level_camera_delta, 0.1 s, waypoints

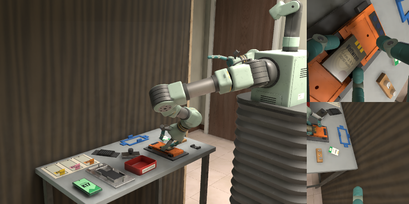R 343 258 1723, -92 32 -22, -27 -13 95, 142, tips 0 -82 147, 71 41 147, -71 41 147. L 71 603 1514, -48 74 47, -53 -67 52, 58, tips 0 37 147, 32 -18 147, -32 -18 147. Camera 648, 0 25 97, 100 -1 0

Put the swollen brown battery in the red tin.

R500500500500500500500 L502505499500500500480t500487500i493503499m505502499
